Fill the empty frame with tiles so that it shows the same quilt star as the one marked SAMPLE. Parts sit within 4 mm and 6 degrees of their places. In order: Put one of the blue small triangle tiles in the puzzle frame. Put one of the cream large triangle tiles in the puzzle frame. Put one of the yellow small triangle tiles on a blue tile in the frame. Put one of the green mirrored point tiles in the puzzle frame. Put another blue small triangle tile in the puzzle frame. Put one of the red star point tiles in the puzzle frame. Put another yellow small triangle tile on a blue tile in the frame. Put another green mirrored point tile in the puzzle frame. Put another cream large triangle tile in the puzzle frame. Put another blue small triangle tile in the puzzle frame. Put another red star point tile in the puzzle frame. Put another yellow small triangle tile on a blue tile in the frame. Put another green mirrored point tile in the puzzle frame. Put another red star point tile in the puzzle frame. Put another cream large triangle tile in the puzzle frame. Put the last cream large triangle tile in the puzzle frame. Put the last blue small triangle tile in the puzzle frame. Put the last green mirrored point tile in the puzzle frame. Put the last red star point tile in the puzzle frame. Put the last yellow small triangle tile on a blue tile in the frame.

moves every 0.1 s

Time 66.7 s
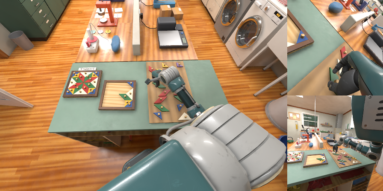C560 R519656361500600500467500594011t515528624i515565626m506543574r490540566l478539560e573624271 E468560

R554499489500497500500
R554499489500496500500
R554499489500496500500
R550499490500497499500
R543499491500498499500
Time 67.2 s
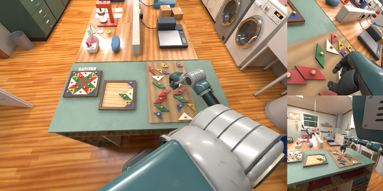C560 R546655357500600500461500592011t515528624i515565626m506543574r490540566l478539560e590612260 E468560

R533501492500498500500
R526503494500498500500
R516503496
R509503498
R503502499
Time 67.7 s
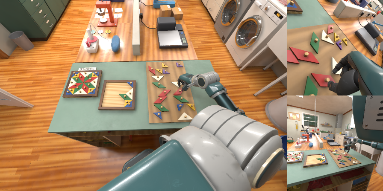C560 R558657355500600501459500591011t515528624i515565626m506543574r490540566l478539560e595607255 E468560

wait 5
R498500500
hold
hold
hold
R499506499
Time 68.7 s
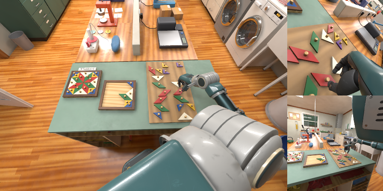C560 R558657355500600500459500591011t515528624i515565626m506543574r490540566l478539560e595607255 E468560

R500511498
R500515498
R500514499t500503500i500497500
R499512499t500505500i500494500
R499508499
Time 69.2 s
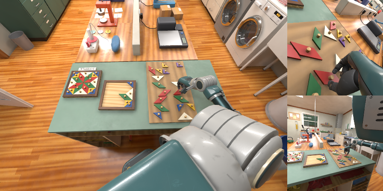C560 R558663355500600500459500591007t515531624i515563626m506543574r490540566l478539560e594609255 E468560

Rt500504500i501494500
Rt500504500i501494500
Rt500504500i501494500
Rt500501499i500497499
Rt500504499i500495498m500500498r500500498l501500498
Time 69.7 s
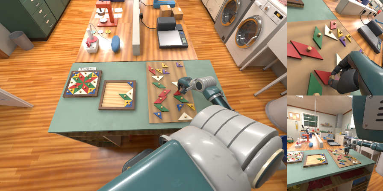C560 R558664355500600500459500591001t515534625i516557626m506543574r490540566l478539560e593609255 E468560

R499496499m501500497r500500497l501500497
R499490500t501507498i501494498
R498484500m500500497r500500497l500500498
R496480500
R491481499
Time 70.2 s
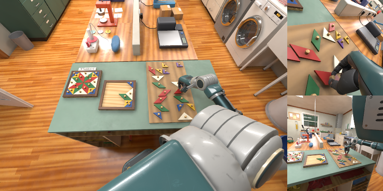C560 R558659355500600500459500591001t515534624i516557626m506543570r490540562l479539556e595608255 E468560

R484484500t500506499m500500498r500501499l500501499
R475490500
R466496500
R457499500
R450500501
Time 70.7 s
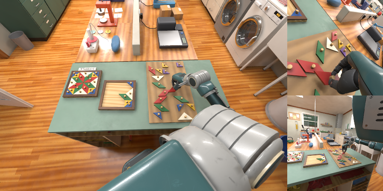C560 R545655355500600500459500591001t515534625i516557626m506544568r490541561l479540555e591611259 E468560

R446500501500501500500
R445500500
R445500500
R445500500
R445500500500501501500
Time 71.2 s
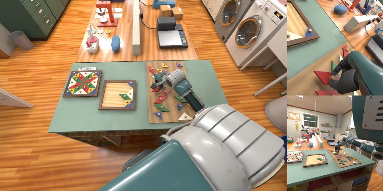C560 R518655355500600500460500592001t515534625i516557626m506544568r490541561l479540555e577622268 E468560

R445500500
R445500500
R446500500
R446500500500501500500
R446499500
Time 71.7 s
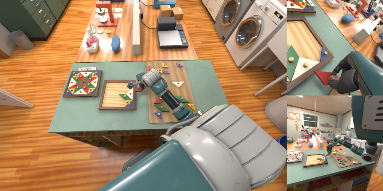C560 R491655355500600500461500592001t515534625i516557626m506544568r490541561l479540555e557629276 E468560

R448499499
R453499499
R461500499
R470502499
R480505499
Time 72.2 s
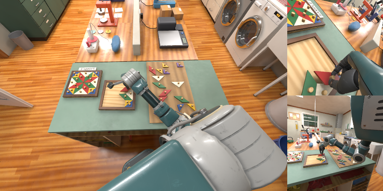C561 R470655355500600500461500592001t515534625i516557626m506544568r490541561l479540555e540631281 E468560

R487507499t502506498i501495499
R493510499
R497510498
R500508498
hold
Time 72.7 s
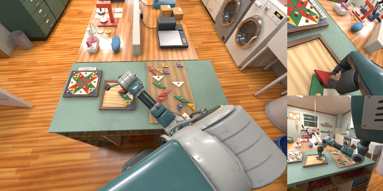C561 R466660355500600500461500592001t516535624i516558626m506544568r490541561l479540555e538632280 E468560

R500501499500501500500
hold
hold
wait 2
R501499498
hold
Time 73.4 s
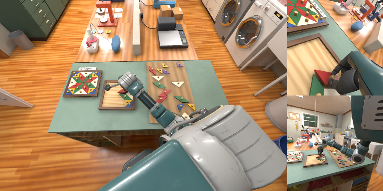C561 R466660355500600500462500593001t516535624i516558626m506543568r490541561l479540555e537632280 E468560

hold
hold
R500499499504499500500
R499500499507498501500
R499502498
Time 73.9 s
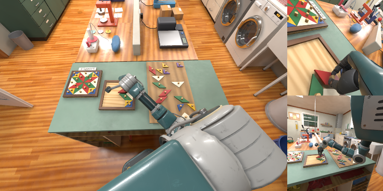C561 R466660356499600505461495592001t516535624i516558626m506543568r490541561l479540555e539632279 E468560

R499503498
R500504498501500500500
R501504498t500505499i501493498
R502503496
R504501495
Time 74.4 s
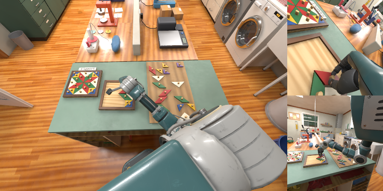C560 R467662355499600506461494592001t515534625i516557626m506543568r490541561l479540555e540632277 E468560

hold
R502500497
R501500498
hold
hold
hold
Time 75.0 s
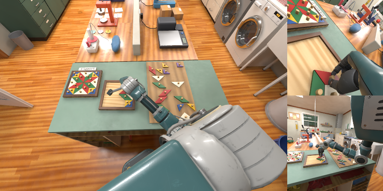C560 R468662354499600506461494592001t515534625i516557626m506543568r490541561l479540555e541632276 E468560

R500501499500501500500t500503499i500497499
Rt500499500i500499500
R500501498i500501500
Rt500498500i500502500
R499499498t500498500i500502500
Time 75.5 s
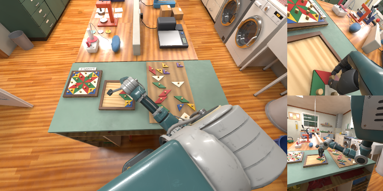C560 R468663354499600506462494592003t515533625i516558626m506543568r490541561l479540555e541633276 E468560

R499497499t500497500i500503500
R499491499t500494500i499508499m500500502r500500502l500500502
R500485499t500497500i499506499m500499503l500499502
R501482501m500500505l500499503
R504484503m500500502r500500502l500500502
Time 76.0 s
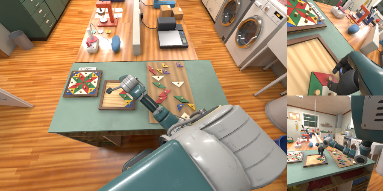C560 R468658354499600506461494592011t515528625i515565625m506543571r490541563l478539558e541632277 E468560

R510490508m500500502
R516495513500499500500m500500502r499500502l501500501
R525499520499498499500
R532500525499498499500m500501501r500499501
R539499531499497500500r500499501
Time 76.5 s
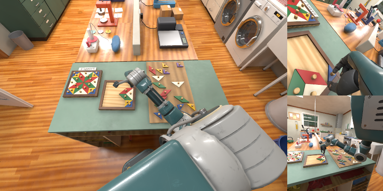C560 R477656363500600505460495591011t515528625i515566625m506543574r490541565l479539559e547630282 E468560

R543499535499497500500
R546499538499497500500
R546499538499497500500
R547499538499497500500
R546498538499497499500
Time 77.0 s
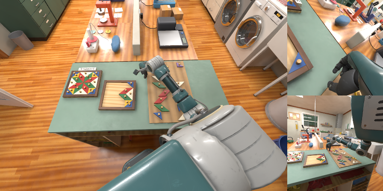C561 R499656382499600503454497589012t515528625i515566625m506544574r490540566l479539559e559622292 E468560

R546499537499497499500
R546498537500497500500
R547499537500497500500
R546498537499497500500
R542499534499497500500
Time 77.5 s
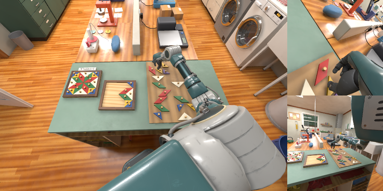C561 R522656401500600501450499586012t515528625i515566625m506544574r490540566l479539559e566612304 E468560

R536499530500498500500
R528500522500498499500
R522501516
R514502510500499499500
R508502505
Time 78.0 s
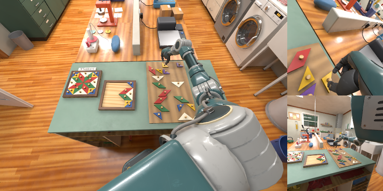C561 R536656413500600500447500585012t515528625i515566625m506544574r490540566l479539559e564605312 E468560

R503500501
R501500499500500500500
hold
hold
hold
hold
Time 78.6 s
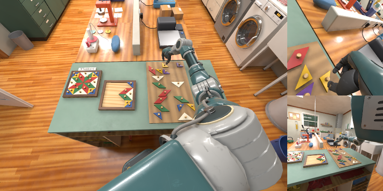C561 R537657414500600500447500585012t515528625i515566625m506544574r490540566l479539559e564605313 E468560

hold
hold
R499498498
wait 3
R500505497
R500511497
R500515497
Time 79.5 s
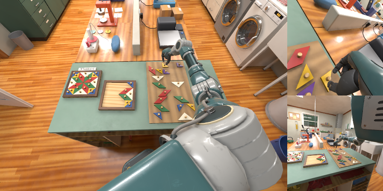C561 R537659413500600500447500585012t515528625i515566625m506544574r490540566l479539559e563605313 E468560

R500513498t500504500i500497500
R499510498t500506500i500495500
R499506498t500506500i500495500
Rt500506500i501495500
Rt500505500i501495500
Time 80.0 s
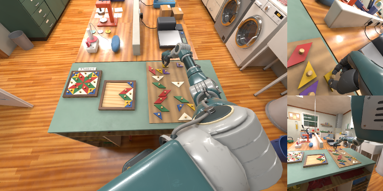C561 R537664413500600500447500585003t515534625i516561626m506544574r490540566l479539559e562606313 E468560

Rt500505500i501495500
Rt500503499i500497499
Rt500505498i500495498m500500498r500501498l500500498
R500496499m500500497r500500497
R500490499t500507498i501493498m500500497l500500497
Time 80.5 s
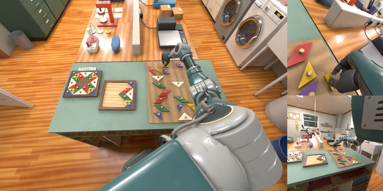C561 R537664413500600500447500585000t515536625i516559626m506544573r490540564l479539558e562606313 E468560

R499483498m500500497r500500497
R497479496
R492481493m500500498r500501498l500501499
R487485489
R480491484
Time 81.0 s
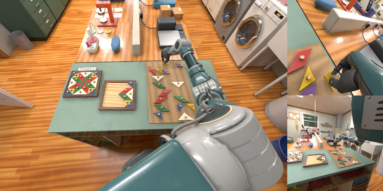C561 R534656411500600500447500585000t515536625i516559626m506544569r490541561l478540556e565606311 E468560

R473495479
R466498474
R460499470500501500500
R456500467
R455500466
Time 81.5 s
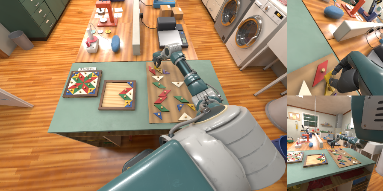C561 R517654399501600500448500585000t515536625i516559626m506544569r490541561l478540555e565612304 E468560

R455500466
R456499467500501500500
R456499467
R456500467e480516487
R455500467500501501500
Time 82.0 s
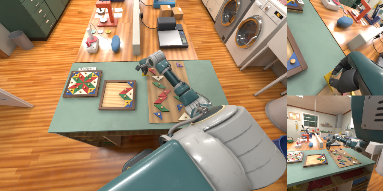C561 R496654383501600500449500586000t515536625i516559626m506544569r490541561l478540555e558620297 E468560

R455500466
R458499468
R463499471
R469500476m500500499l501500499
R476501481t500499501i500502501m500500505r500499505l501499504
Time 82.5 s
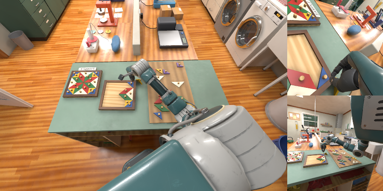C561 R477655368500600500449500586000t515541623i517554624m507544569r490541561l478540555e548626291 E468560

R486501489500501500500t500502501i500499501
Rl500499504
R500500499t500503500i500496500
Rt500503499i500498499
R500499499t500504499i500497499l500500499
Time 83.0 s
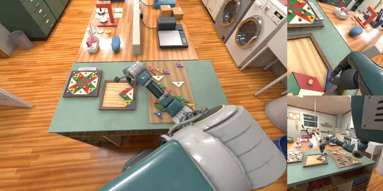C561 R473655366500600500450500587000t515541625i516554626m506544574r490540566l479539560e546627290 E468560

R501499499t500499499i500502499
R504499501500499500500t500491500i499508500l501500500
R511499504500498500500t500487500i499511500l500500501
R518499508500498500500
R526499512500497500500
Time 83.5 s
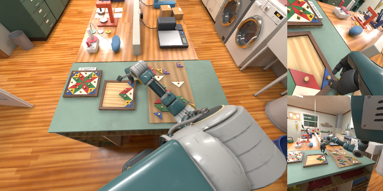C561 R477655367500600500448500586008t515531625i515563625m507544574r490540566l478539560e549626291 E468560

R533499516500495500500
R541499519500494500500t500499500
R545499521500494500500
R547500521500494500500
R546499522501494500500
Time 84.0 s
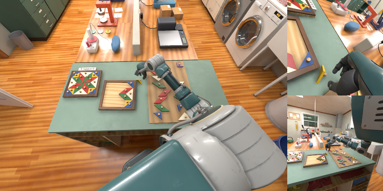C561 R497655378500600500440500580011t515529625i515565625m507544574r490540566l478539560e563620295 E468560

R546499522500493500500
R545499521500493500500
R541499519500494500500
R535499516500496500500
R527501513500497500500
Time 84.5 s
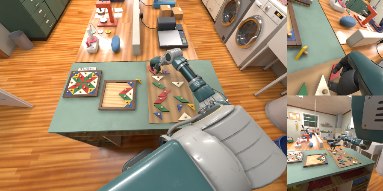C561 R517655388500600500432500574011t515529625i515565625m507544574r490540566l478539560e573611299 E468560

R520503509500497500500
R513505505
R507503502
R503501500
hold
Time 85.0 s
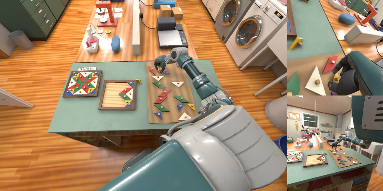C561 R524657392500600500430500572011t515529625i515565625m507544574r490540566l478539560e574610300 E468560

hold
hold
R501499501
R503499505
R509498515
R514497523
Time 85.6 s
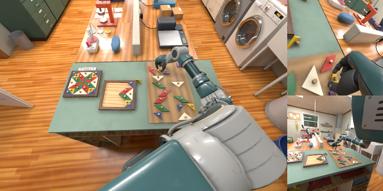C561 R526657395500600500430500572011t515529625i515565625m507544574r490540566l478539560e573609302 E468560

R517496528
R517497527
R512497520
R507498511
R502498503
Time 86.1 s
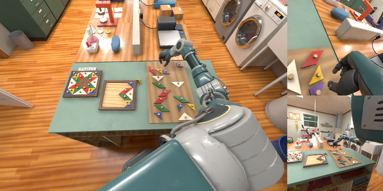C561 R532656406500600499430500572011t515529625i515565625m507544574r490540566l478539560e568604310 E468560

hold
hold
R498499497
R494498496500500501500
R488498492498499503500
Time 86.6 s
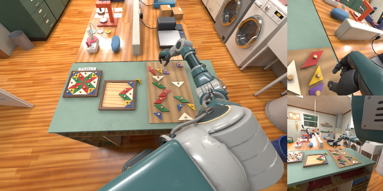C561 R531655406499600499430500572011t515529625i515565625m507544574r490540566l478539560e568604310 E468560

R481497489496499505500
R474498484493500507500
R467498481491500509500
R462499477488500512500
R460500477487500513500
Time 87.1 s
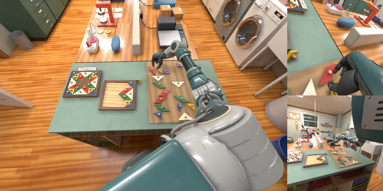C561 R516655397484597484430500571011t515529625i515565625m507544574r490540566l478539560e565607310 E468560

R462502478487500514500
R466504479487499514500
R471507480486499514500
R475509483486499514500
R480510485487500513500
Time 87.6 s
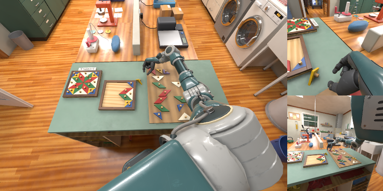C561 R500658387463585462429500570011t515529625i515565625m507544574r490540566l478539560e556611310 E468560

R485510488489500511500
R490509491492500509500
R494507493494500507500
R496504495496500504500
R498502496498500502500
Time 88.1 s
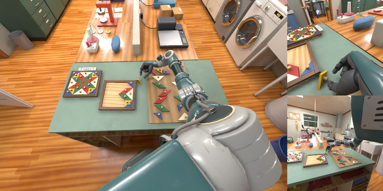C561 R496661384453574452429500570011t515529625i515565625m507544574r490540566l478539560e550612311 E468560

R499500498499500501500
hold
hold
hold
R496504495
R493509492500499500500
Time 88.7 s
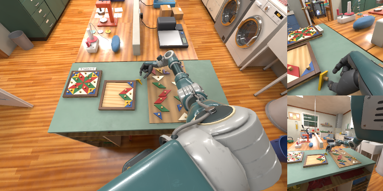C561 R495662383452573452429500570011t515529625i515565625m507544574r490540566l478539560e550612311 E468560

R491512489
R491510491
R493509492
R496506494t500504500i500497500
R498504495t500506500i500495500
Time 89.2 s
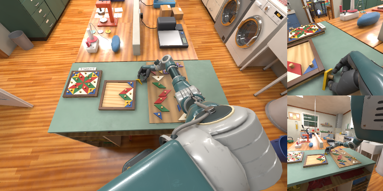C561 R492667380453573451428500570010t515529625i515564625m507544574r490540566l478539560e548614309 E468560

hold
Rt500505500i500495500
Rt500505500i501495500
Rt500505500i501495500
R499499498t501503499i501496499l501500499
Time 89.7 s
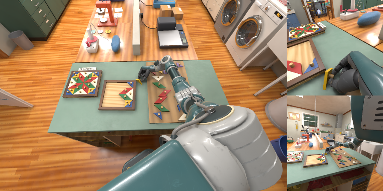C561 R491668379453573451428500570001t515535625i516559626m507544574r490540566l478539560e548614309 E468560

Rt501504498i501495498m500499498r500501498l501501498
R500497498m500500497r500500497l501500497
R500494499i500496498m500500497r500500497
R501490500i500497499m500500497r500500497l500500498
R501487501501500499500
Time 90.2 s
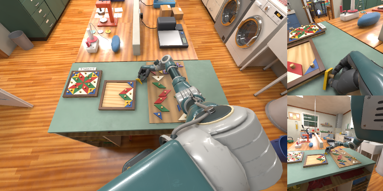C561 R491666380453573451428500570001t515535624i516558625m507544571r490540563l479539557e548614309 E468560

R501487502502501498500
R499491502504501496500
R497494502506501494500
R494495503509502491500t500504499m500500499r500501499l500501499
R493493504511502489500
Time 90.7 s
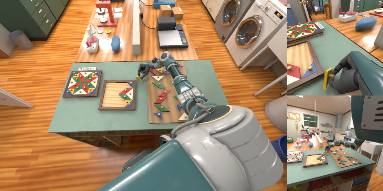C561 R491662382458581458430500571001t515535624i516559626m507544569r490540561l479540556e551615307 E468560

R492493503513503487500
R492493504514503486500
R492495504514503485500
R492495504514503485500
R492496503514503484500
